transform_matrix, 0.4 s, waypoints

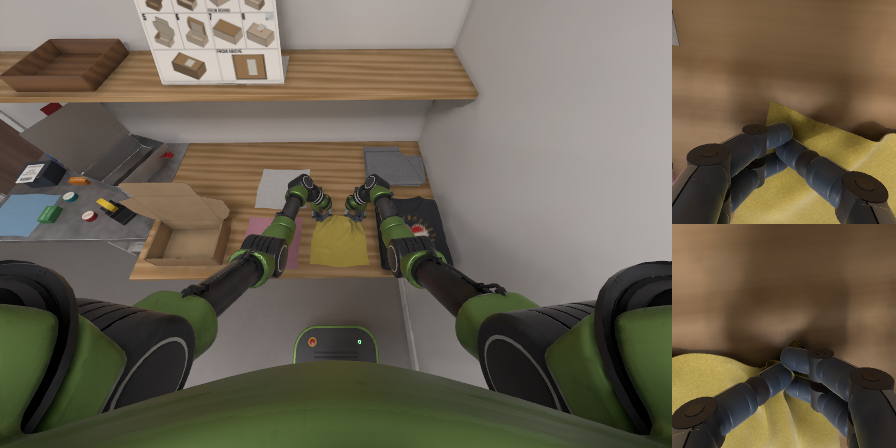R 636 -85 15, 0 -2 -100, 1 -100 2, 0, tips 0 -3 141, 12 6 144, -12 7 145. L 638 65 17, 0 2 -100, 1 -100 -2, 0, tips 0 3 145, 12 -3 146, -12 -3 146. Base. Head 0 60. Camera 100 0 896, 50 0 -87, 0 -100 0
right matrix: 1.000 0.009 -0.001 0.636 0.009 -1.000 -0.019 -0.085 -0.001 0.019 -1.000 0.015; gripper: 0.000; thumb: 0.000 -0.003 0.141; index: 0.012 0.006 0.144; middle: -0.012 0.007 0.145
left matrix: 1.000 0.007 0.002 0.638 0.007 -1.000 0.021 0.065 0.002 -0.021 -1.000 0.017; gripper: 0.000; thumb: 0.000 0.003 0.145; index: 0.012 -0.003 0.146; middle: -0.012 -0.003 0.146
base: 0.000 0.000 0.000
head: 0.001 1.048

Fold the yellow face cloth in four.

right matrix: 1.000 0.009 -0.002 0.637 0.009 -1.000 -0.019 -0.085 -0.002 0.019 -1.000 0.014; thumb: 0.000 0.009 0.134; index: 0.012 -0.006 0.138; middle: -0.012 -0.006 0.138
left matrix: 1.000 0.008 0.000 0.637 0.008 -1.000 0.021 0.071 0.000 -0.021 -1.000 0.014; gripper: 0.010; thumb: 0.000 0.016 0.146; index: 0.012 -0.016 0.147; middle: -0.012 -0.015 0.147
head: -0.001 1.048
